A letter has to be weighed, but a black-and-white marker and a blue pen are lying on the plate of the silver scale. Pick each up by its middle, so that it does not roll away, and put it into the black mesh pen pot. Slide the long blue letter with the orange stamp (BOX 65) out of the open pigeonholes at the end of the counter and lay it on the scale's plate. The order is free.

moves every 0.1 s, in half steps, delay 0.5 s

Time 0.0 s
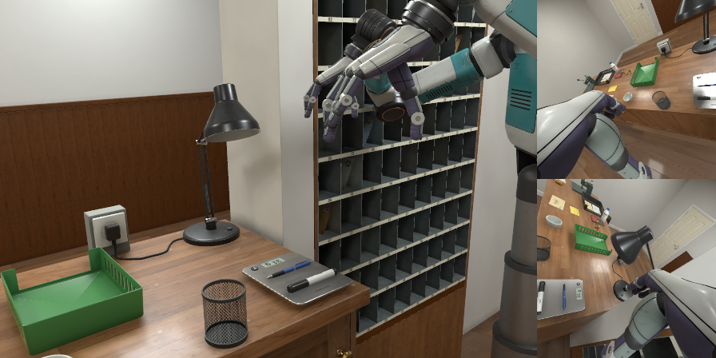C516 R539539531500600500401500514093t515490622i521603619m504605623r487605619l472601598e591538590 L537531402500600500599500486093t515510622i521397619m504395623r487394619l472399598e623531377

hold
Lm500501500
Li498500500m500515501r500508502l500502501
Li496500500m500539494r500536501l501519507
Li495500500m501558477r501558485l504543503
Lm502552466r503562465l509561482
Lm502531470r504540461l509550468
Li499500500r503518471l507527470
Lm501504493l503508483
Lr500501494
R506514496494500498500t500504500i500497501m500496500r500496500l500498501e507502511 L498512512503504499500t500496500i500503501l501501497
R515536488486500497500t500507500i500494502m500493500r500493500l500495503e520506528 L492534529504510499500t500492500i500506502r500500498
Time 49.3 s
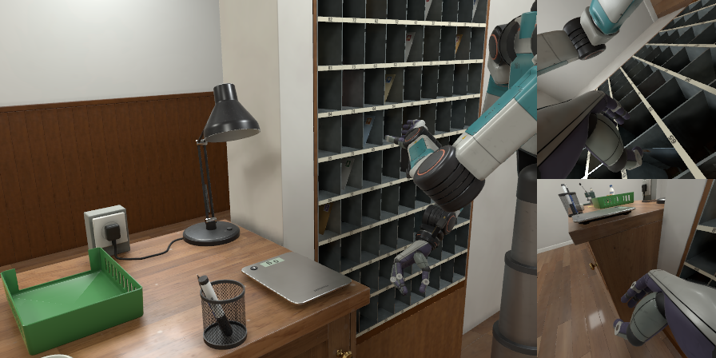C516 R593656525501573432402514514030t515525622i521570623m504571622r488571620l472572608e670573597 L597565592451500587413500451052t515486622i521419623m504419623r488418619l473417606e585563459

L468498544
L467498541
L469498540i500502500m500502500r500502500l500499500
L472500537t500496500i500505500m500505500r500505500l500502501
L476500532m500505500
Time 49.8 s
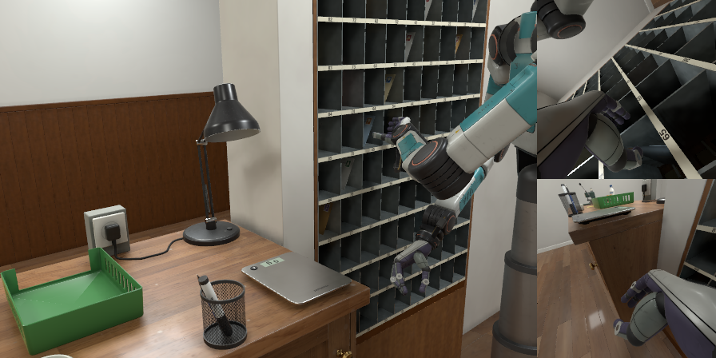C516 R593656525501573432402514514030t515525622i521570623m504571622r488571620l472572608e670573597 L590565610446499584416500446052t515486622i521419623m504419623r488418619l473417606e587562474

L491498520i500505500m500505500r500505500l500504501
L504500512i500505500m500505500r500505500l500499500
L510500508t500499500i500505500m500505500r500505500
L513498506t500498500i500505500m500505500r500505500
L509498505t500502500i500505500m500505500r500505500
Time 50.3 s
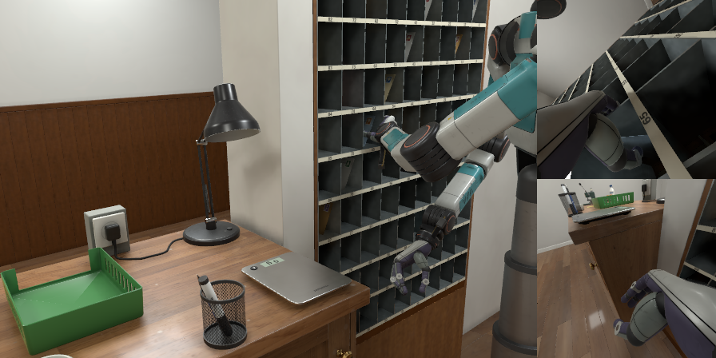C516 R593656525501573432402514514030t515525622i521570623m504571622r488571620l472572608e670573597 L581565621446500584416500446048t515484622i521421623m504422623r488421619l473418606e586556486

Li500505500m500505500r500505500
Li500505500m500505500r500505500
Li500506500m500505500r500505500
Li500506500m500505500r500505500
Li500506499m500505500r500505500
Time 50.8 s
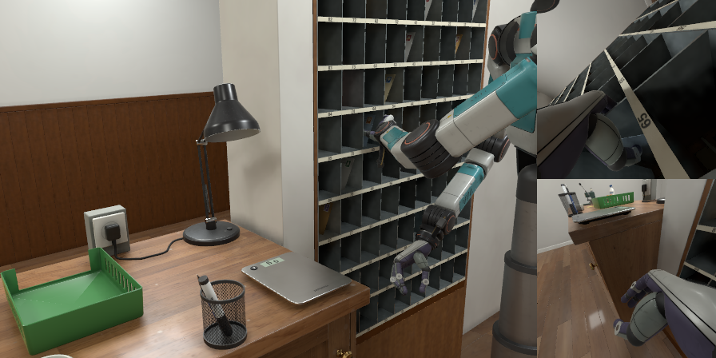C516 R593656525501573432402514514030t515525622i521570623m504571622r488571620l472572608e670573597 L583565624446500584416500446039t515483622i521429623m504429623r488428619l473417606e588555490

Li500505499m500505500r500505500
Lm500505500r500505500
Li500501500m500505500r500505500
Lm500505500r500505500
L503498499m500505500r500505500
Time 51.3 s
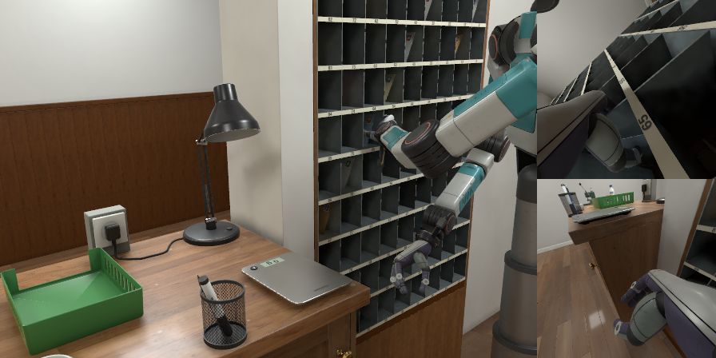C516 R593656525501573432402514514030t515525622i521570623m504571622r488571620l472572608e670573597 L583565624446500584416500446032t515484622i521437623m504437623r488436619l473417606e588555490

L503496497i500503499m500501499r500505500
L502494494i500504499m500500499r500505500
L502494494r500501500
L501494496i500498501r500500499
L501494496
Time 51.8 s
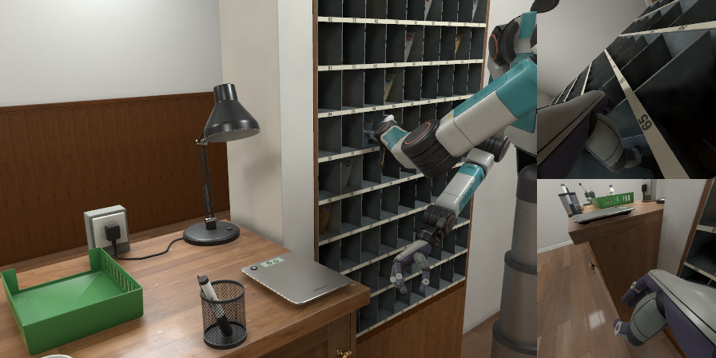C516 R593656525501573432402514514030t515525622i521570623m504571622r488571620l472572608e670573597 L583565624446500584416500446027t515484622i521441622m504444623r488443620l473417606e588555490

L501494496i500501500r500501499
L501494496i500504499
L503494497
L504494495i501500500
Lt500495500i500502500m500501500r500502499
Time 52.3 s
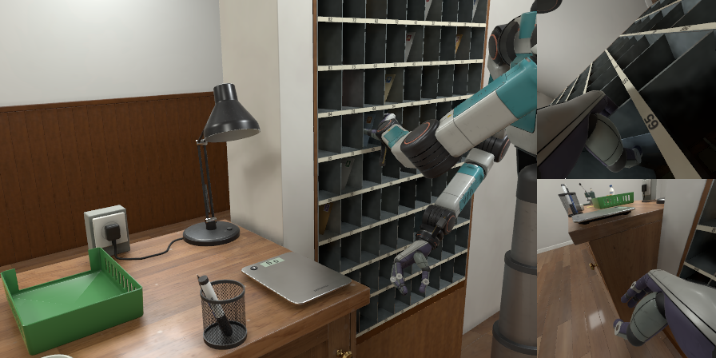C516 R593656525501573432402514514030t515525622i521570623m504571622r488571620l472572608e670573597 L583564623446500584416500446026t515484622i521443622m504444623r487444620l472417606e587555489

Lt500489499i499504499m500503499r500502499
Lt501484497i499508498m500504498r500503499l500501500
hold
L499498497t502488497i500510496m500508498r501503499l500499500
Lt502490498i499511496m501509498r501504499l500497499
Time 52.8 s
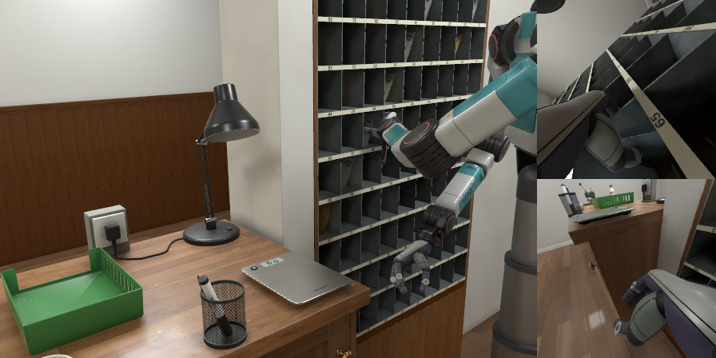C516 R593656525501573432402514514030t515525622i521570623m504571622r488571620l472572608e670573597 L584562623446500584416500446026t515484622i521444621m504444623r487444620l472417606e587555489

L499498496i499511496
L498498493t502493499l500499500
L499500491r500503499
L497498490t501496499i500507497m500505498r500501500
L498498489l500501500
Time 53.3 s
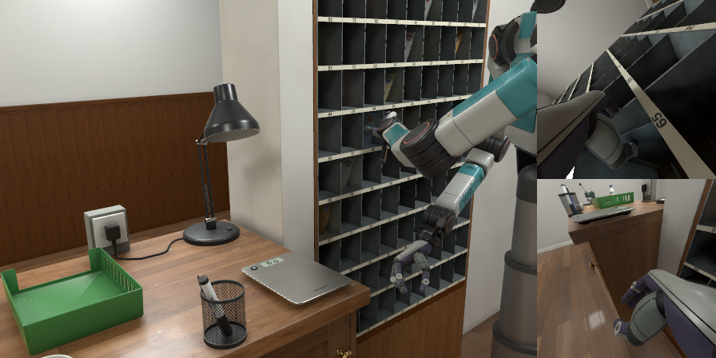C516 R593656525501573432402514514030t515525622i521570623m504571622r488571620l472572608e670573597 L584562623446500584416500446011t515473620i521446621m504446623r488446619l472417606e587555488

L498498489
L498498489r500502499
L498498489l500497499
Ll500496499
Lr500501500l500495499
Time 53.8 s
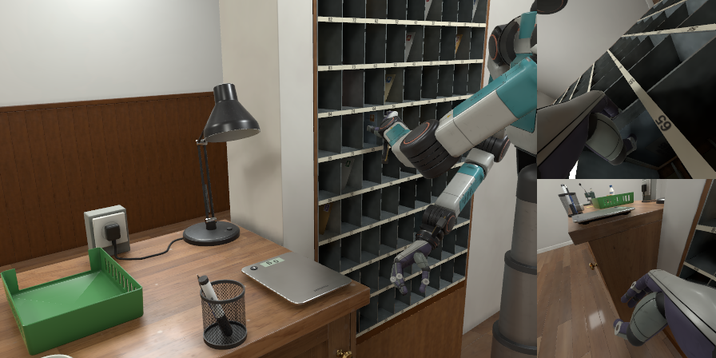C516 R593656526501573432402514514030t515525622i521570623m504571622r488571620l472572608e670573597 L585562623446500584416500446001t516465619i521449620m505449623r488448619l472415606e587555488

Ll500496499
hold
L497500490r500502499l501500500
L505500479
L514500467
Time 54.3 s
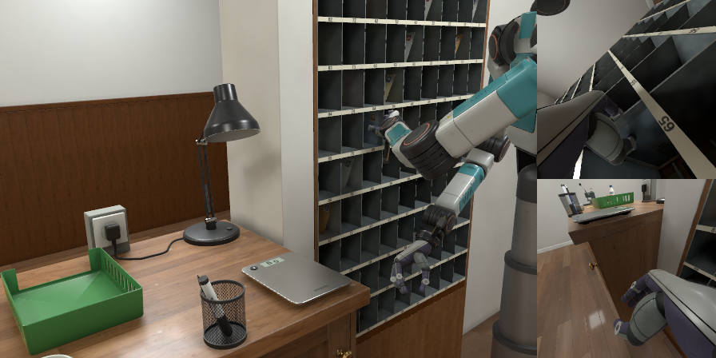C516 R593656526501573432402514514030t515525622i521570623m504571622r488571620l472572608e670573597 L586561622446500584416500446001t516465619i522449620m505449623r488448619l472412605e586555487

L518502460
L518502460
L518502460l500501500
L514502458
L503502448500504500500l500499500
L485502440498512499500t500494499i499509496m500509497l500496499
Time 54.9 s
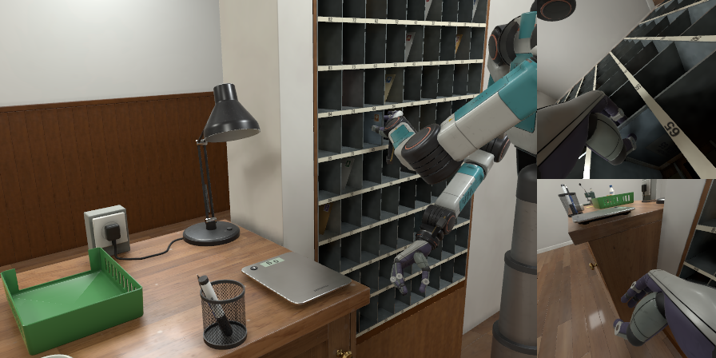C516 R593656526501573432402514514030t515525622i521570623m504571622r488571620l472572608e670573597 L589561618446499584416500446001t516465619i522449620m505449623r487448619l472411604e586557485

L465502435500524500500i499505498
L454500431500528500500t501492498m500503500l500499500
L467500425500526500500t501491497
L493500421500520500500t501491497e464454433
L524500424
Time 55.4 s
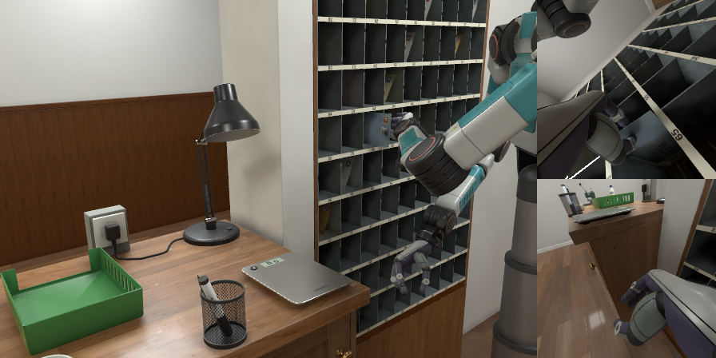C516 R593656525501573432402514514030t515525622i521570623m504571622r488571620l472572608e670573597 L592562607448500586414500448000t516466619i521453619m505452622r487450619l472411604e586560475

L546500427500504500500l500501500
L554500430t501491497m500503499
L554498430
L554498430l500496499
L556500430
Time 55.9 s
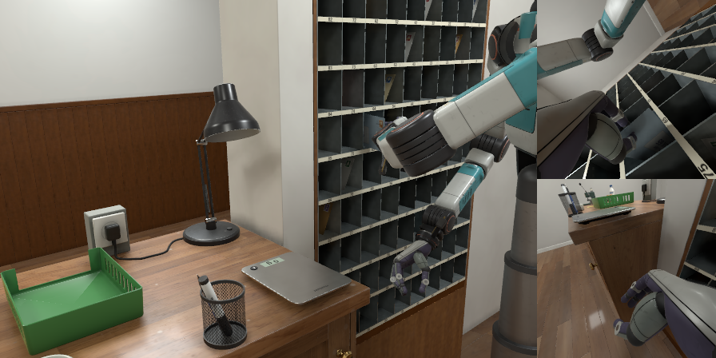C516 R593656525501573432402514514030t515525622i521570623m504571622r488571620l472572608e670573597 L586562587467500594406500467000t516465620i521453619m505453623r487450618l472409604e571546457

L553500432
L550500435
L539500448
L527500465
L514498484
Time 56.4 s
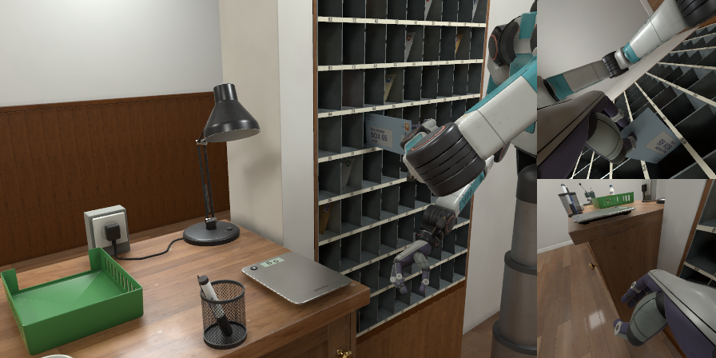C516 R593656525501573432402514514030t515525622i521570623m504571622r488571620l472572608e670573597 L601562568467500595405500467000t516465620i521453619m504454623r487450618l472408603e575549438

Lt500490496i500504498m500503498l500501500
hold
hold
L491514482497498508500l500496498
L480530461496496518500l500495498
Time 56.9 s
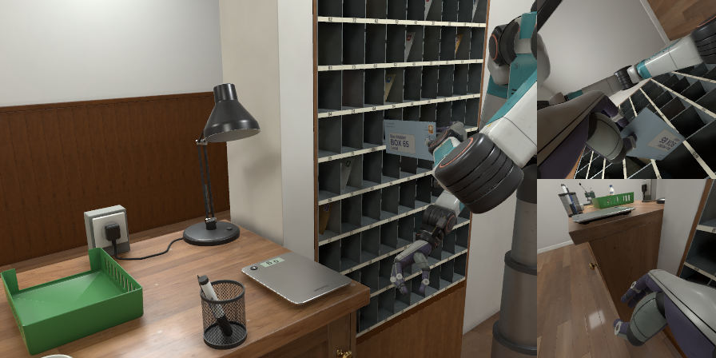C516 R593656525501573432402514514030t515525622i521570623m504571622r488571620l472572608e670573597 L611562554467500595405500467000t516465620i521453619m504453623r487450618l472406602e583552423

L469542443495494528500m501504498l500494498
L463548434493494532500l500495498
L460548431491494533500
L456548432488492534500i499503499l500499500
L454546431488492534500
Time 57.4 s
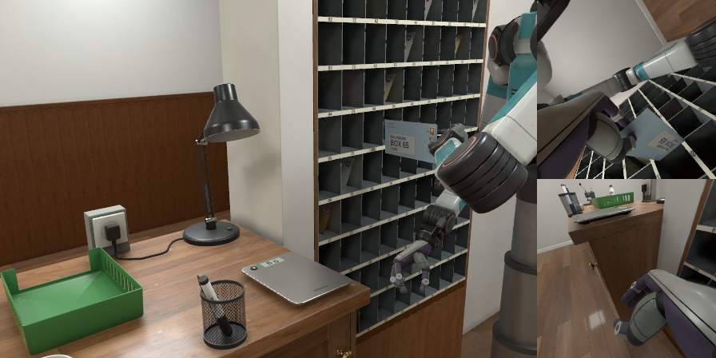C516 R593656525501573432402514514030t515525622i521570623m504571622r488571620l472572608e670573597 L610564551467500594406495467000t516464620i521453619m504453623r487450618l472405602e583551421

L454546431489492532500
L451544432489490532500
L450542432487490531500
L450538432485490531500
L447538433485490531500
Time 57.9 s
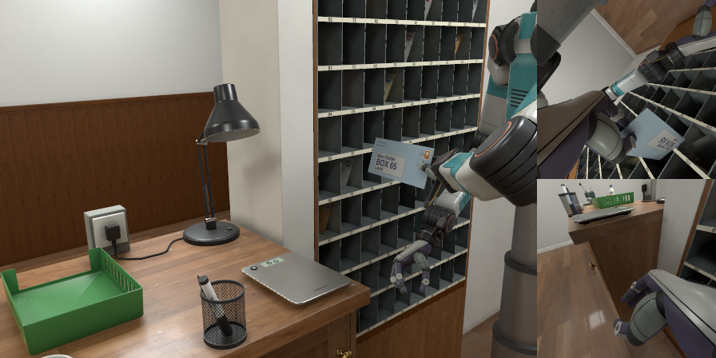C516 R593656525501573432402514514030t515525622i521570623m504571622r488571620l472572608e670573597 L600575535462496592413468463000t516464620i521453619m505453623r487450618l472400599e588544405

L446536435483490532500
L444534434483490532500
L444532434483492530500
L444532434482492528500
L442528435479490529500
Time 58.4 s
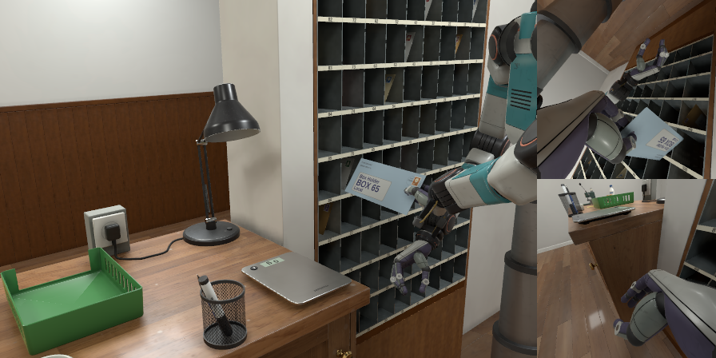C516 R593656525501573432402514514030t515525622i521570623m504571622r488571620l472572608e670573597 L585588514455494589432437462000t516464619i521452619m505453623r487450618l472400599e597537392

L442526435479490529500
L442526435479492529500
L442526435480492527500
L441524437480492527500
L441524437478492528500
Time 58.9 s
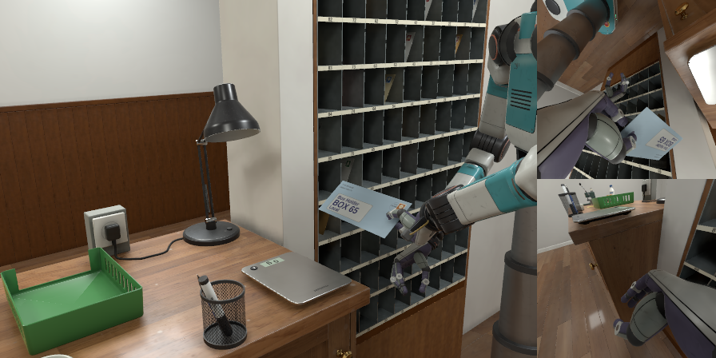C516 R593656525501573432402514514030t515525622i521570623m504571622r488571620l472572608e670573597 L569598496450495586457415470000t516464619i521452619m505453623r487450618l472400599e604532385

L441522437478492528500
L441520437478494526500
L444520441479494524500
L450518449480494523500t501490496i500503499m500505497
L462514462485496518500
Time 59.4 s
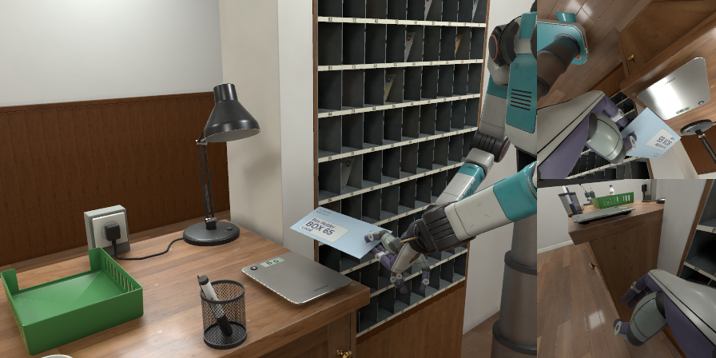C516 R593656525501573432402514514030t515525622i521570623m504571622r488571620l472572608e670573597 L554604480445497584481403484000t516464619i521452619m505453623r487450618l472400599e609531382

L476508473490498511500
L488504485496498505500
L495500496499498502500
hold
hold
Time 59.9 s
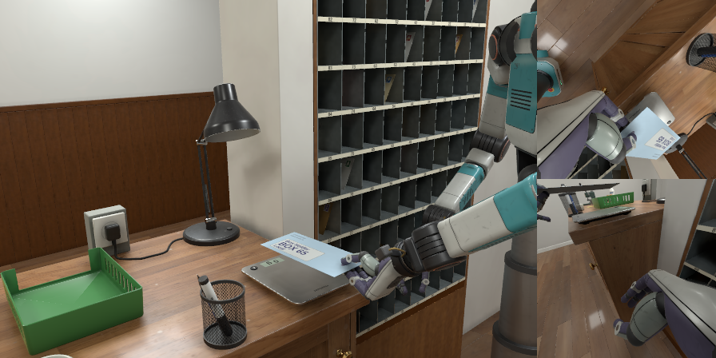C516 R593656525501573432402514514030t515525622i521570623m504571622r488571620l472572608e670573597 L538610464441500581506400504000t516464619i521452619m505453623r487450618l472400599e611533382

hold
hold
L500520513
L500542523
L502550524
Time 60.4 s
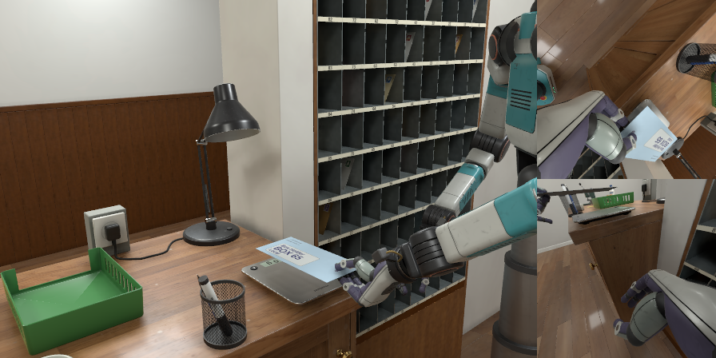C516 R593656525501573432402514514030t515525622i521570623m504571622r488571620l472572608e670573597 L535611460440500580511401508000t516464619i521452619m504454622r487450618l472400599e611534382

L500546517500498500500
L501540509
L501530503t500492497i500503499m500503499
L500520500t500497499i500501500m500501500
L500512500t500501500i500499500m500499500
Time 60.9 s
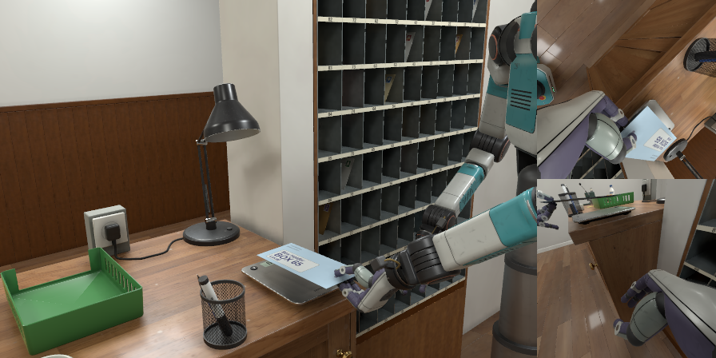C516 R593656525501573432402514514030t515525622i521570623m504571622r488571620l472572608e670573597 L535617463440500580511401508000t516464619i521452619m504454622r487450618l472400599e611539385

Lr500499500l500499500
Lt500501500i500499500m500499499r500498500
Lt500501500l500498499
Lt500503500i500497501m500497500r500496500
Lt500506501i500494502m500493501r500493500
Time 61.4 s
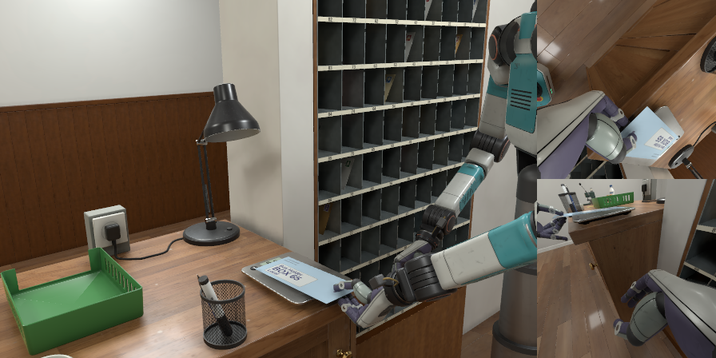C516 R593656525501573432402514514030t515525622i521570623m504571622r488571620l472572608e670573597 L535626465439500580511401508000t516465620i521451619m504453623r487450618l472400599e614549390

L505498491t499506502i500491503m500490501r500493500
L517498476i500490502m500490500r500493501
L529496464m500492500r500495501
L533494459t500500501
L534480457t500504500i500495500m500493500r500494500
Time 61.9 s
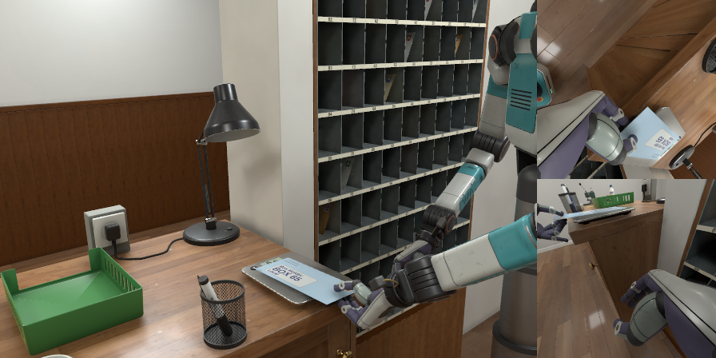C516 R593656525501573432402514514030t515525622i521570623m504571622r488571620l472572608e670573597 L535626465439500580511401508003t516468620i521449620m504451622r487447618l472399598e614549390

L537458454t500507500i500492500m500491500r500492500
L535442455t500510500i500489500m500489500r500491500
L531438460t500511500i500489500m500489500r500490500
L525444471t500512500i500489500m500489500r500489500
L517458481t500508500r500491500
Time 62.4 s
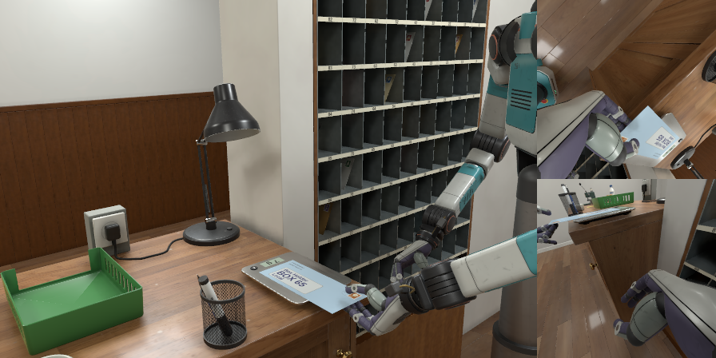C516 R593656525501573432402514514030t515525622i521570623m504571622r488571620l472572608e670573597 L540626458439500580511401508019t515473622i521438623m504439623r487438619l472398598e623549387

L510476489t500503500
L504490495t500499500
Lt500498500
Lt500497500
Lt500497500
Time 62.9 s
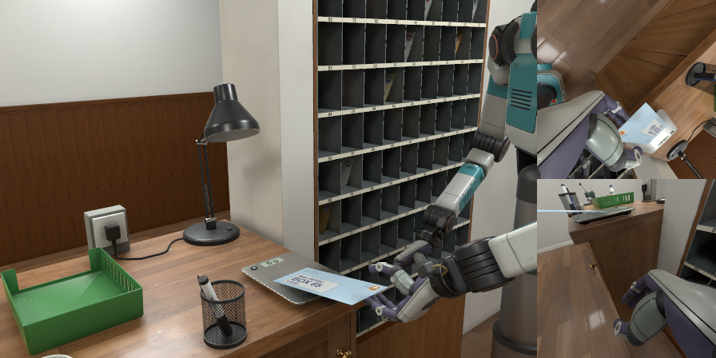C516 R593656525501573432402514514030t515525622i521570623m504571622r488571620l472572608e670573597 L549611446439500580511401509050t515487622i521423623m504422623r487423619l472398598e633536377

hold
hold
L500502500
hold
hold
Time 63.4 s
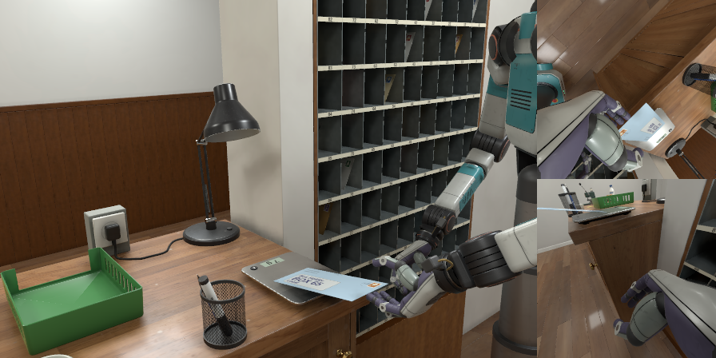C516 R593656525501573432402514514030t515525622i521570623m504571622r488571620l472572608e670573597 L550609445439500580511401508052t515487622i521420623m504420623r487420619l472398598e635533375

hold
L496498505
L492498510
L488502515
L488504517
L488504517
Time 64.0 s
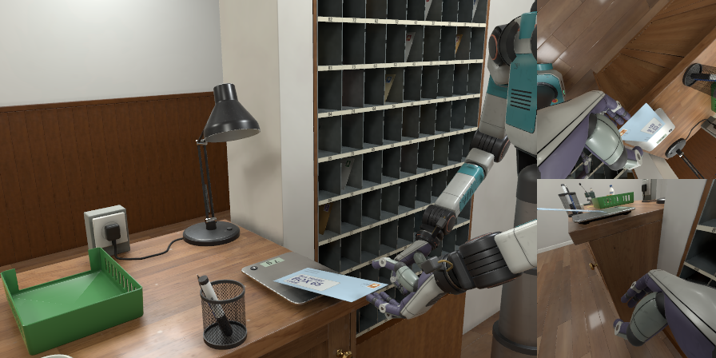C516 R593656525501573432402514514030t515525622i521570623m504571622r488571620l472572608e670573597 L550609445439500580511401508051t515485622i521420623m504420623r487420619l472398598e635533375

L488506515
L488508517
L488508517
L488506517l500501500
L488506515l500501501
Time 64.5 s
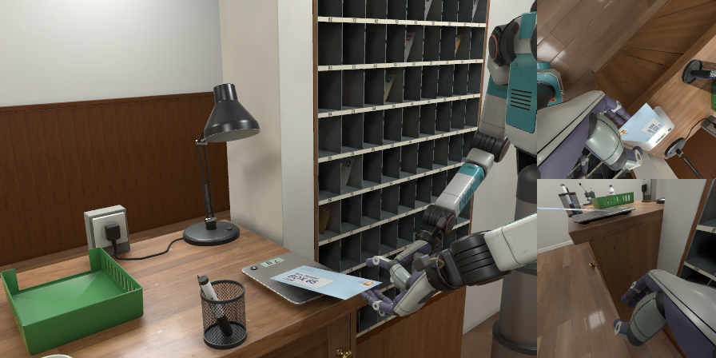C516 R593656525501573432402514514030t515525622i521570623m504571622r488571620l472572608e670573597 L547610449439500580511401508051t515485622i521420623m504420623r487420619l472398598e631534376

L492502510l500502501
Ll500502501
Ll500502501
Ll500502501
L500502500
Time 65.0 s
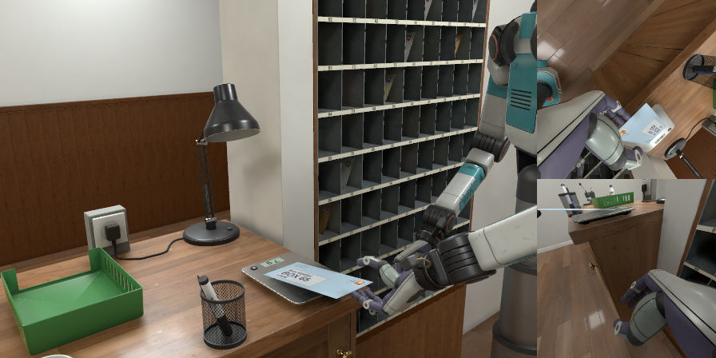C516 R593656525501573432402514514030t515525622i521570623m504571622r488571620l472572608e670573597 L544611453439500580511401508050t515485622i521420623m504420623r487420619l472399598e624535378

L495510507l500502501
L491518514l500502501
L488520515l500502501
L490522516l500502501
L492524512l500502501
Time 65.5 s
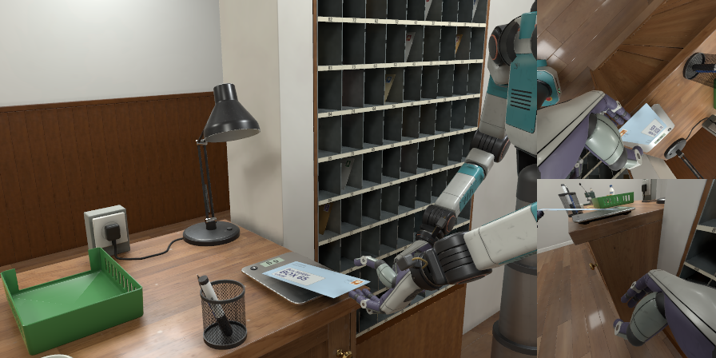C516 R593656525501573432402514514030t515525622i521570623m504571622r488571620l472572608e670573597 L543612454439500580511401508050t515485622i521420623m504420623r487420619l472402600e622535379

L495524509l500502501
L496524505l500502501
L497524501l501503501
L502524501
L503522499l500503501
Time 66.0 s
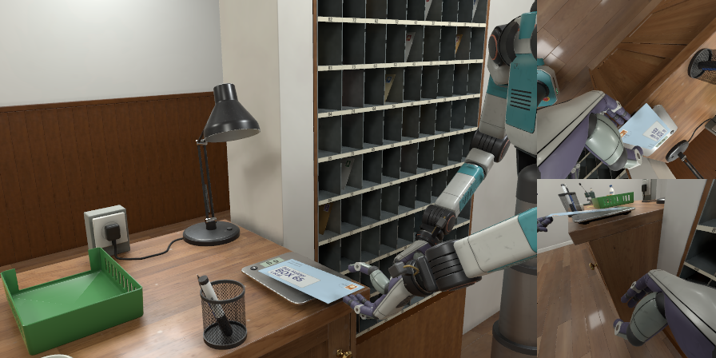C516 R593656525501573432402514514030t515525622i521570623m504571622r488571620l472572608e670573597 L541617458439500580511401508050t515485622i521420623m504420623r487420619l472405601e620539382

L500514500l500502501
L500504500
Ll500502501
Ll500503501
L503498497
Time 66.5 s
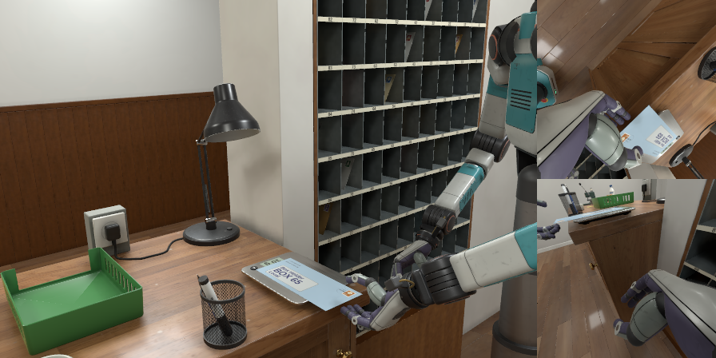C516 R593656525501573432402514514030t515525622i521570623m504571622r488571620l472572608e670573597 L540624459439500580511401508050t515485622i521420623m504420623r487420619l472408603e622547385

L515498482l500503501
L527500465l500502501
L538500450l500503501e560498487
L545498444
L543498443l500502501
L542500447l500502501
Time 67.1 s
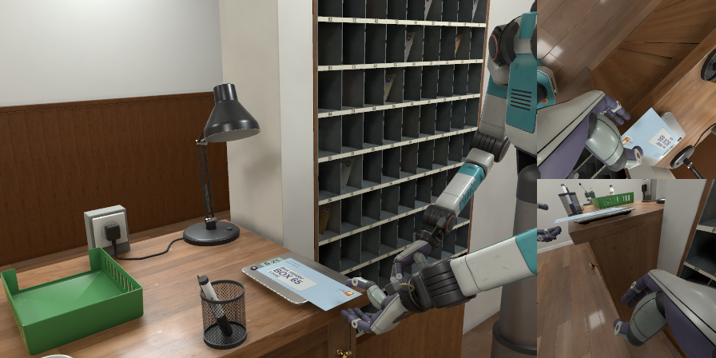C516 R593656525501573432402514514030t515525622i521570623m504571622r488571620l472572608e670573597 L540625458439500580511401508050t515485622i521420623m504420623r487420619l472412605e623549386

L531500458
L522500472
L509500486l500501500
hold
hold
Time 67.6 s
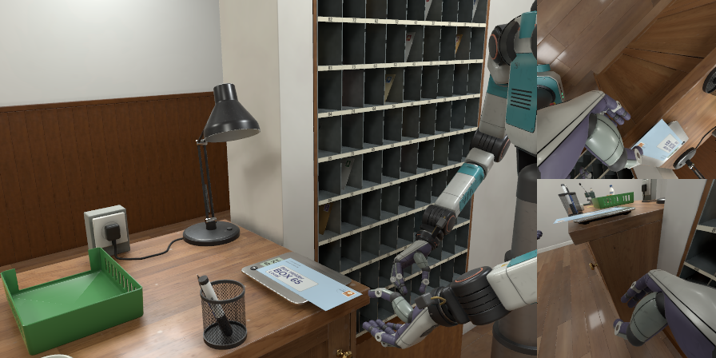C516 R593656525501573432402514514030t515525622i521570623m504571622r488571620l472572608e670573597 L549625447439500580511401508050t515485622i521420623m504420623r487420619l472416606e638548383

hold
Ll501501500
hold
hold
Ll500501501
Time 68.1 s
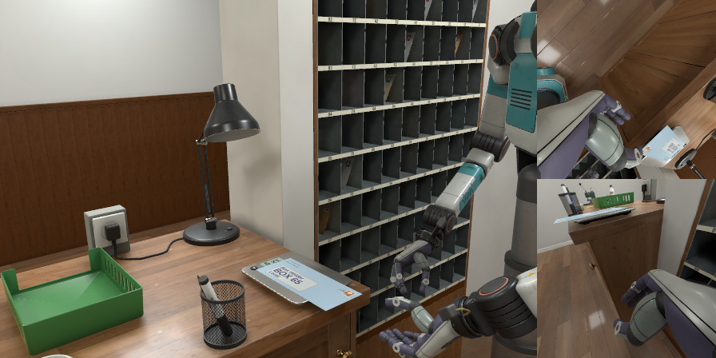C516 R593656525501573432402514514030t515525622i521570623m504571622r488571620l472572608e670573597 L555625438439500580511401508050t515485622i521420623m504420623r487420619l472418606e645547382

hold
hold
Ll500498500
hold
hold
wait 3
